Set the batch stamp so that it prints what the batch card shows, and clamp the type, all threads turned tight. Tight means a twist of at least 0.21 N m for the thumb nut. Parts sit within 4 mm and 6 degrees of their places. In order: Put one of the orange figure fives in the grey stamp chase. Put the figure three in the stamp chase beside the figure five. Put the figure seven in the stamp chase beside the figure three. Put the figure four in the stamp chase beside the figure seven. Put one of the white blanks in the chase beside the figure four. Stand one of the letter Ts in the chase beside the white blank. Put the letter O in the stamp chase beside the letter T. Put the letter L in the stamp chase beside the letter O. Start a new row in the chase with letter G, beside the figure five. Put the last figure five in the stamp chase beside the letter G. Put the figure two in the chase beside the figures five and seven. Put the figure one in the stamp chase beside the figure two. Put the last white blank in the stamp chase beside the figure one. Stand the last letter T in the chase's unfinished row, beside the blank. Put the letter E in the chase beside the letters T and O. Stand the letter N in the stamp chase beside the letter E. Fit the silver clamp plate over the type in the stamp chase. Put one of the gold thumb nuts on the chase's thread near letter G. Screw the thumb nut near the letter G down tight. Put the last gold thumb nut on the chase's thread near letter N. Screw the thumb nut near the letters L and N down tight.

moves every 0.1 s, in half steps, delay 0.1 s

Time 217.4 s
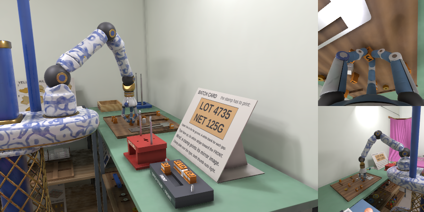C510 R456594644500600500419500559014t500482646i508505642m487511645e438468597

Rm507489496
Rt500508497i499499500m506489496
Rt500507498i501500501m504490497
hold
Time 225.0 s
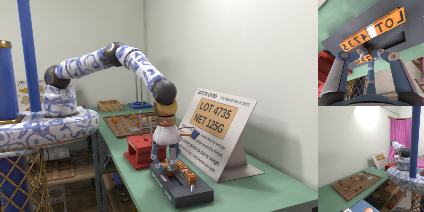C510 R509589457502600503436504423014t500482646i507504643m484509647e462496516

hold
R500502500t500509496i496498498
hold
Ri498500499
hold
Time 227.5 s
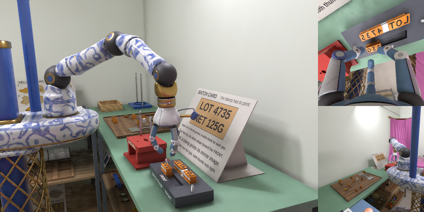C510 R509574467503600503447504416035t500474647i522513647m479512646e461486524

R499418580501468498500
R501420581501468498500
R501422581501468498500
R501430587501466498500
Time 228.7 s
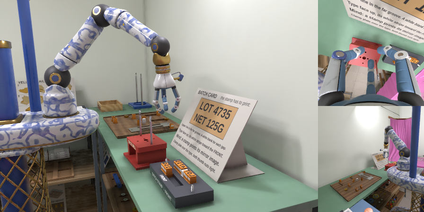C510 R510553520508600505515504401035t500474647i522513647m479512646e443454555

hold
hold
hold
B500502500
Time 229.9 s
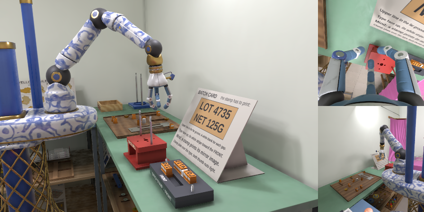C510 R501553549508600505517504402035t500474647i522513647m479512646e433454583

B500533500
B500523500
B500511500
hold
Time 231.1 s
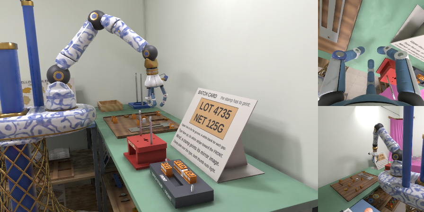C510 R498559586509599505532502405035t500474647i522513647m479512646e426453603

R501524623499478496500
R501524623501480498500
R504524622501480498500
R504524622499480496500
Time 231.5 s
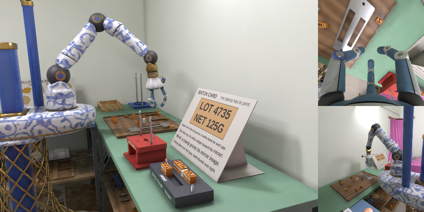C510 R498564610510599506544501410035t500474647i522513647m479512646e425455611

R502524621499480496500
R501524623499480496500
R502526621499480496500
R502526621499480496500
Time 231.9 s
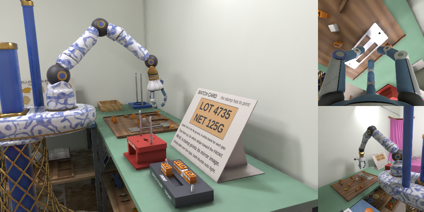C510 R498569636511599506557499418035t500474647i522513647m479512646e425460622

R502524621499480496500
R503524624501480496500
R501526623501480496500
R502526621499480496500
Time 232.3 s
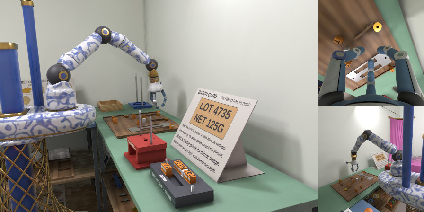C510 R499575663513599507569497428035t500474647i522513647m479512646e426469634

R504524622499480496500
R504524622499480496500
R505524618499480496500
R505522608499482496500
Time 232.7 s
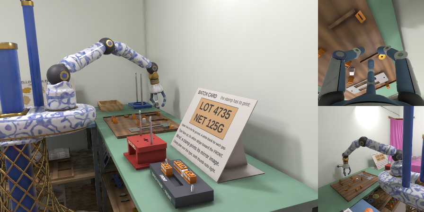C510 R499580690514599507579494439035t500474647i522513647m479512646e427484645

R504520591501486496500
R503514565501490496500
R504508542501492498500
R503502520
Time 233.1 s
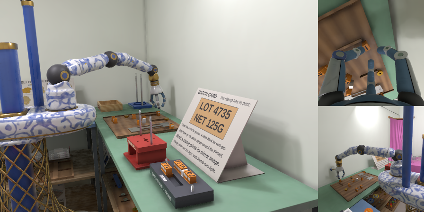C510 R499584708515599508585491448035t500474647i522513647m479512646e430506651

hold
hold
hold
R501512498
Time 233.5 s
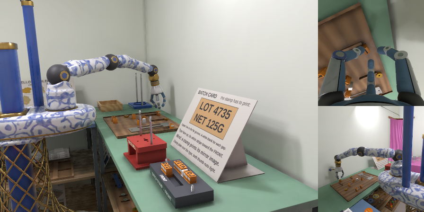C510 R499584709515599508585492448035t500474647i522513647m479512646e430506651

R498526499501498498500
R498532499
R498532499
R501528498
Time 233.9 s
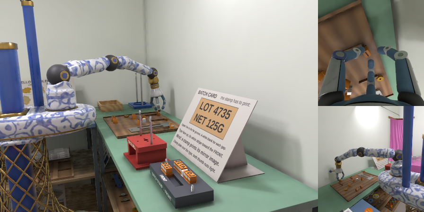C510 R499590709516598509586491449035t500474647i522513647m479512646e430508651

R500522500
R500512500
hold
hold
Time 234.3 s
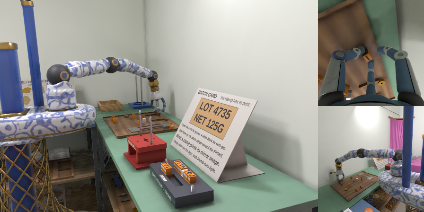C510 R499594709515598509585491449035t500474647i522513647m479512646e431511651

Rt500503500i498499500m502499500
Rt500509500i493496500m507496500
Rt500512500i490494500m510494500
Rt500512500i490494500m510494500
Rt500501499i499499499m502498499
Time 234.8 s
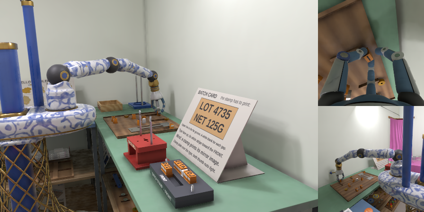C510 R499594709516598509585491449021t500482648i515509647m484511648e431511651

Rt500503496i498499497m506494495
Rt500506495i495497495m509491492
Rt500509496
Rt500510496i494497497m508491495
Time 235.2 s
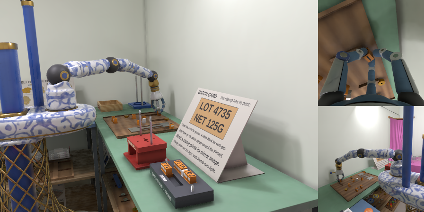C510 R499594709516598509585491449015t500481646i509505643m487511645e431511651

Ri497498499m506490496
hold
hold
hold
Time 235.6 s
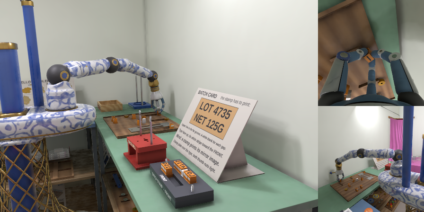C510 R499594709516598509585491449014t500482646i508505643m486511646e431511651

Rm506489495
R499500502
Rm506488495
hold
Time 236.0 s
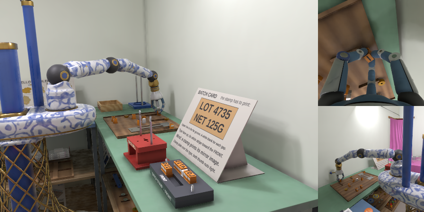C510 R499594709516598509585491449014t500482646i508505642m486511646e431511651

hold
R500480500
R500462500i499499499m505488495
R499450497
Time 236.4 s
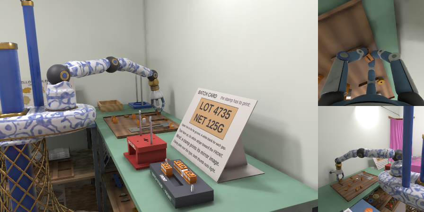C510 R499590709516598509585491449014t500482646i508505642m486510646e430508651

R499448491499502502500
R499456468499510502500
R498470440502516501500e477418494
R494474413502522501500
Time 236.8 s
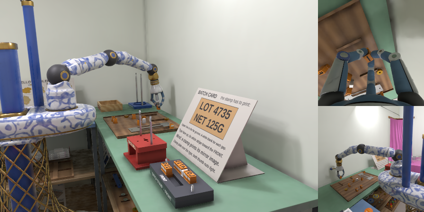C510 R499581703516598509582492443014t500482646i507504642m484509646e427495650

R492474396501528503500
R493474387501530503500
R494474385501530503500
R494474384499530502500
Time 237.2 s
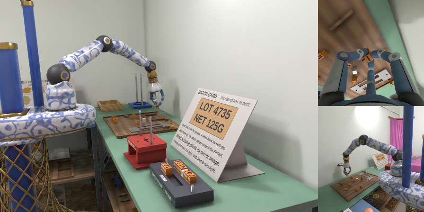C510 R498576679516598508568494427014t500482646i507504642m484509646e423476643

R496474384499530502500
R496474386501530504500
R494474385501532504500
R496474386501532503500
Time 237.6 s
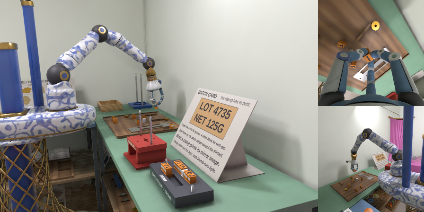C510 R496570654516599506550497413014t500482646i507504642m484509646e420464633

R496474386499532502500
R496474386499530502500
R496474386502530501500
R496474386502530501500i501500500m508489495
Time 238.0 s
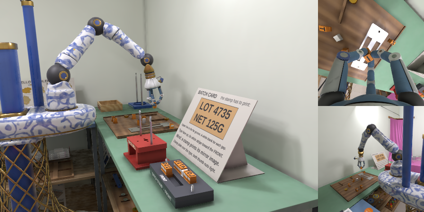C510 R495565630517598504529499404014t500482646i507504642m484509646e419456623

R496474386501530503500
R496474386501530503500i499499500m508490495
R495476388502530501500
R495478399500528500500
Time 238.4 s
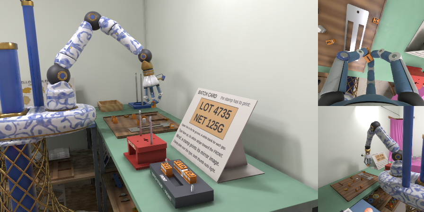C510 R494559605517599502506501400015t500482646i507504642m484509646e418451613

R494480413500524500500i500501500m508489495
R496484433500518500500
R498490453500512500500
R500494477499506502500i499499499m509490495
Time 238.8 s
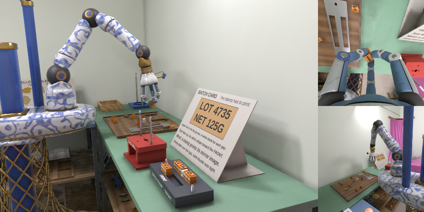C510 R494556590517598500493502400015t500482646i507505642m484509646e418449609

R500498494
hold
Ri500501500m508489495
hold
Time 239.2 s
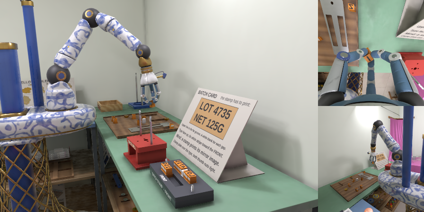C510 R494556589517599500491501400015t500482646i507504642m484509646e418449608

B500495500
Ri499499499 B500486500
B500476500
B500466500
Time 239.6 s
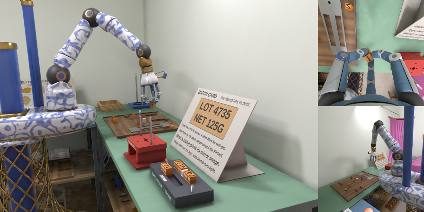C510 R495556585517599500491501400015t500482646i507505642m484509646e419449606

Ri500500501 B500459500
B500453500
Ri499499500m509490495 B500449500
B500446500
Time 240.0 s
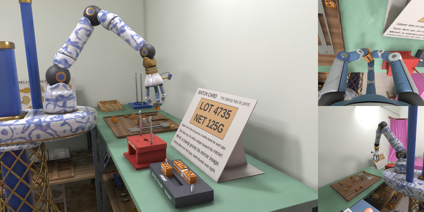C510 R501556567517599500491501400015t500482646i507505643m484509646e425449590

B500446499
Ri500500499m508489495 B500449499
B500453500
B500459500
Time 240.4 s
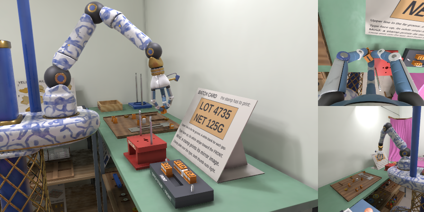C510 R508556546517599500491501400015t500482646i507505642m484509647e432449568

B500467500
B500477500
B500487500
hold
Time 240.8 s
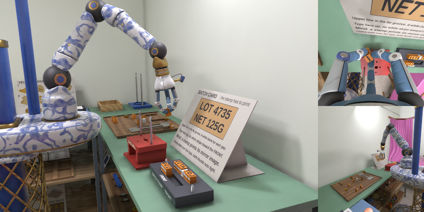C510 R513556533517599500491501400015t500482646i507505642m484509647e437449553

hold
hold
hold
R506502483500504500500
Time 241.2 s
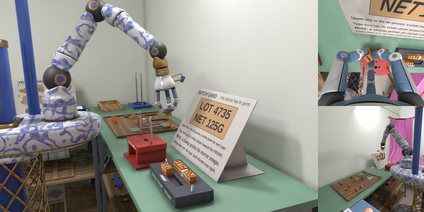C510 R513556533517599500491501400015t500482646i507505642m484509647e437449553

R514504465500510500500
R525506441503516499500
R533510418503520499500
R534516404503524499500i499499500m509490494
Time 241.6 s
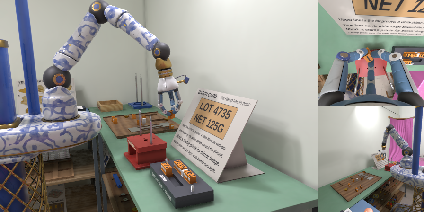C510 R517557524517599499482502402015t500482646i507505642m484509647e441451551

R530522396501528498500
R522528393501528498500
R514534393503528497500i500500501m508489494
R504536393503528497500
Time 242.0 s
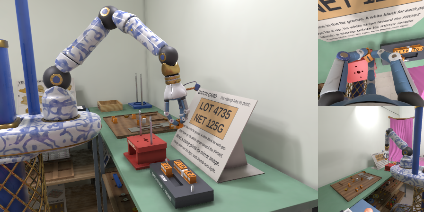C510 R522562501517599498463504407014t500482646i507504642m484509646e453458543

R493536392501528496500
R484536395501528496500i499499499m509490495
R473536395501528496500
R465536399501528498500
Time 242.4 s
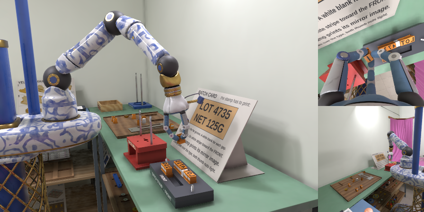C510 R521570478518598496444507417014t500482646i507504643m484510646e460465531

R459534405501526498500i500501500m508489495
R461530418501522496500
R465524431501518496500
R473518450501514498500i499499499m509489494
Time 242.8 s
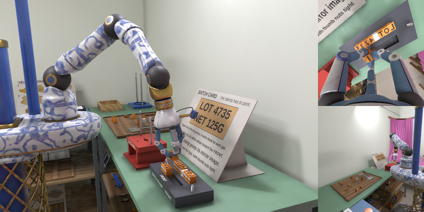C510 R513578458519598494430509429015t500482646i507505643m484510647e463470519

R483512469500508500500
R493506485500504500500
Ri501500500m508489494
hold
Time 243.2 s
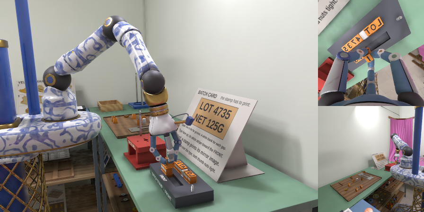C510 R510580452519598494427510433014t500482646i507505642m484510646e463473513

hold
R502502501497492503500i498499499
R503506499494486506500
R504512499494486506500
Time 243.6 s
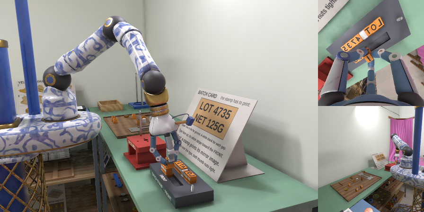C510 R510580452517598493429508430015t500482646i508505642m484509646e463473514

R504518499494488504500i500501500
R502522501
R500524500
R499520502i499499500m509489495
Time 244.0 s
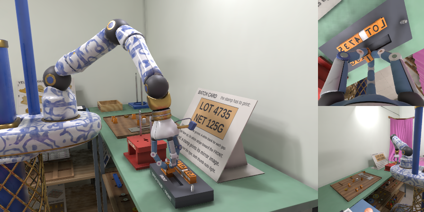C510 R510585452515598491434503425015t500482646i507505642m484509646e465476514

R497514501
R496508501
R496504499
R500504500498500506500
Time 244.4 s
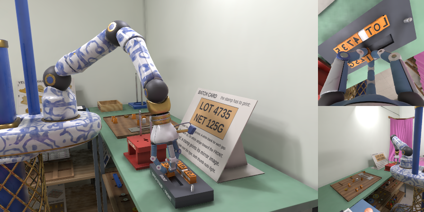C510 R510588452515598491434503425014t500482646i507505642m484510647e466477513

R503506503496500511500
R502508505497500509500
R501508504
R499508502
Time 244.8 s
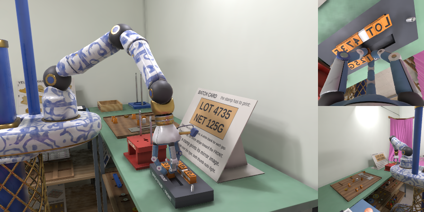C510 R510589453510599489434498425014t500482646i507505642m484510647e468480515

R499506502
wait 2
Rt500506498i500500499m507492496
Rt500502499i500500499m502497499
Rt500499500i501500500m499500500
Rt500499500i501501501m499500500
Rt500498500i502501501m498500500
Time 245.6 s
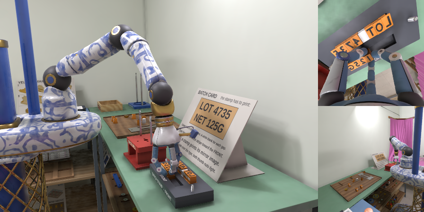C510 R510590453510599489434498425017t500480647i508505643m483511647e468481515

R500500500t500498500m497501500
Rt500495500i506504501m495502500
Ri509505502
Ri509505503m498501500
Rt500499500i507503503m499500500
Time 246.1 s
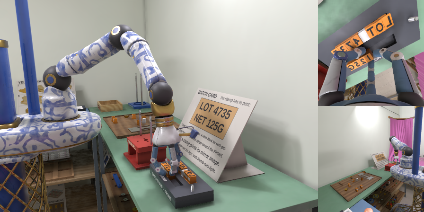C510 R510590453510599489434498425028t500475647i515509644m479512647e468481515

Ri504502502
Rt500501500
Ri502501500
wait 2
R500480500
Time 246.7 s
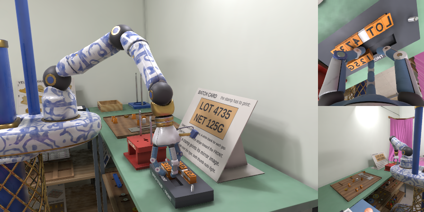C510 R510590453510599489434498425033t500476647i521512646m479512647e468481515

R501462504500498500500t500499500m499500500
R510454520499490502500i501500500
R522452541499478504500
R524448566498466506500t500499500e489468549
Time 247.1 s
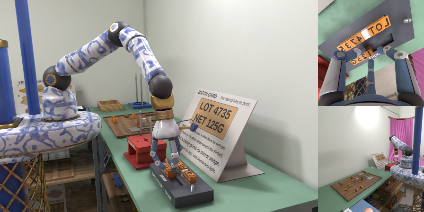C510 R511584455510599489436498423034t500475647i521512646m478512647e467477518

R522446582498456506500
R514446592498452506500
R507446594497450508500
R501444594497450508500
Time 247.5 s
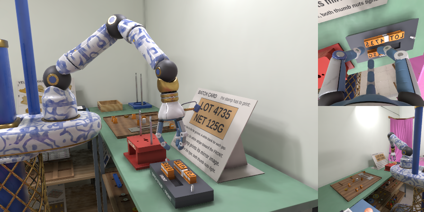C510 R515571474509599490467494406035t500474647i522512646m478512647e460465532

R497446592497448508500
R495448594499448508500
R492452595499448508500
R490466596497446508500
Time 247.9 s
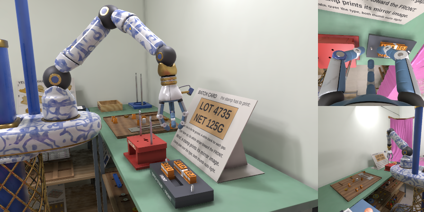C510 R514559494508599491505491401035t500474647i522512646m478512647e450455541

R486484599497444508500
R486500601499444508500
R484512600499444508500
R482518600500442506500
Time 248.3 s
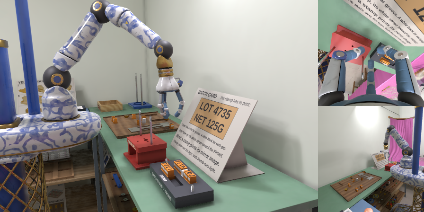C510 R512556513507599492541490409035t500474647i522512646m478512647e444451545

R480518599500442506500
R479518596498444506500
R478520598498444506500
R478520598500444506500
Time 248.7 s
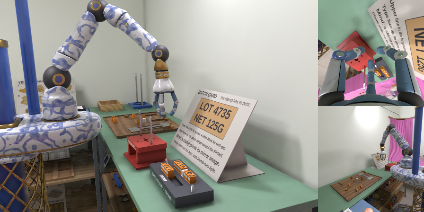C510 R507561537506600493579491440035t500474647i522512646m478512647e438449552

R476520598501444504500
R476520598501446504500
R475518597501444504500
R475518597501444504500
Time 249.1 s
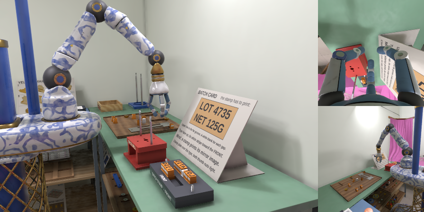C510 R502565556505600494596494472035t500474647i522512646m478512647e437450556

R475518597501444504500
R475520597501444504500
R473520596501444504500e498516535
R473518596501444504500
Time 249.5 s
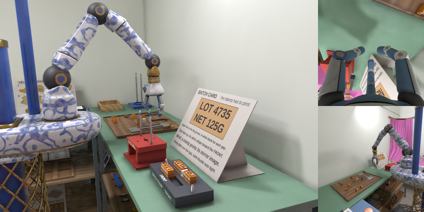C510 R497569577504600496599497515035t500474647i522512646m478512647e437452562

R472520598501444504500
R473520596501444503500
R473518596501444503500
R473518596501444503500
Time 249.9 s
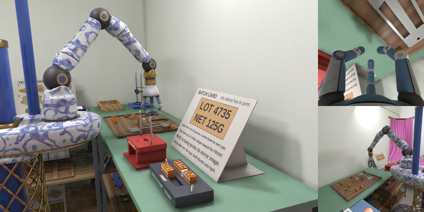C510 R491573599503600497584500555035t500474647i522512646m478512647e437456570

R473520596501444503500
R473520596501444503500
R471518596503444503500
R471518596503444503500
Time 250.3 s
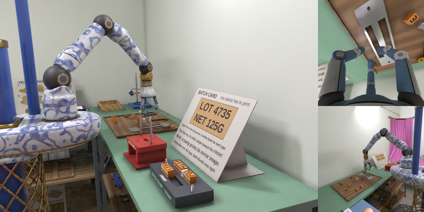C510 R484578620502600497553502585035t500474647i522512646m478512647e439463578

R473520596502444501500
R472520598502444501500
R473518594504446501500
R475518584504452501500
